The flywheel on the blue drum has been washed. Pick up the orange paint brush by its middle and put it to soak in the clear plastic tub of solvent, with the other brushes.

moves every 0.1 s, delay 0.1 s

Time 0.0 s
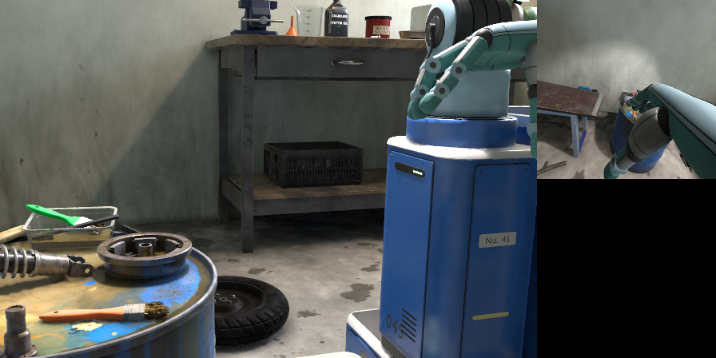C510 R559514408465587464407465507114t518487647i525624648m505625649r485625645l467623622e600376471

hold
Rm500498500
Ri497500500m500477498r500488501l500497501
Ri495500500m500448482r500451492l502474508
Ri494500499m502435454r502430465l507437495
Rm503452449r503439437l509428462
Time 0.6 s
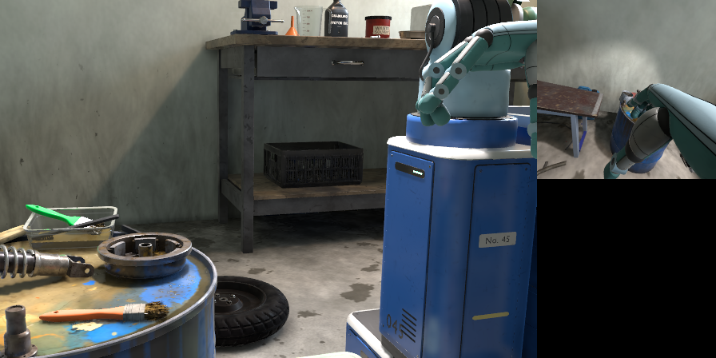C510 R559514408465587464407465506099t518487647i521623648m504586640r485593643l468607628e600376471

Rm502479463r503471444l505453445
Ri499504499m501495485l502486455
Rm500498492l500501483
Ri499500500m500500494r500500497l501501493
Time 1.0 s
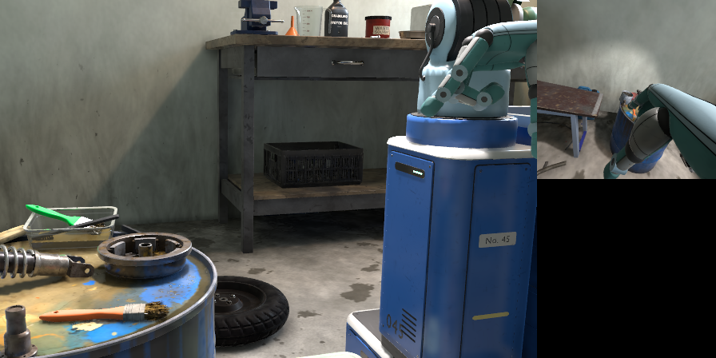C510 R559514408465587464407465506082t518487647i518622649m507552594r488548581l474546575e600376470

R494502501499498500500t500503501i500494501
R484505503498496500500t500507501i500490501
R471510505496492500500t500510501i500490500
R461513507495489501500t500511500i500490499
